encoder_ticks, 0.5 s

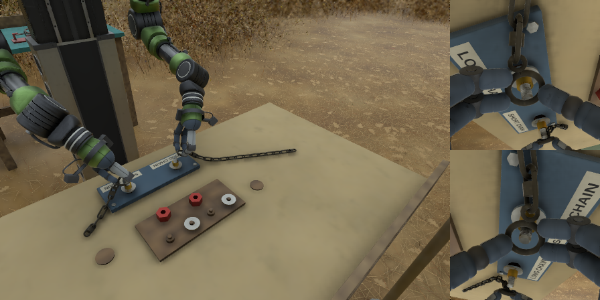R joints -7 -24 108 36 -39 159, 378 -90 915, 7 38 -92, -95 -26 -17, 21, tips 0 -19 129, 12 19 130, -12 19 130. L joints -6 -24 107 41 -40 152, 379 91 916, 8 -38 -92, 93 -31 20, 21, tips 0 20 129, 12 -19 130, -12 -19 130. Torso joints 801. Base. Camera 932 -234 1411, -59 53 -60, 65 76 3
1965,1776,3271,2458,1602,3852,21,0,-19,129,12,19,130,-12,19,130,1979,1775,3269,2509,1594,3776,21,0,20,129,12,-19,130,-12,-19,130,801,0,0,2048

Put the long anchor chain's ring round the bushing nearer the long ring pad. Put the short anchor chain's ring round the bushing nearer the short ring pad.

1953,1777,3269,2451,1610,3866,6,0,-5,121,12,8,125,-12,8,125,1916,1778,3263,2460,1635,3851,7,0,7,122,12,-7,124,-12,-9,125,801,0,0,2048
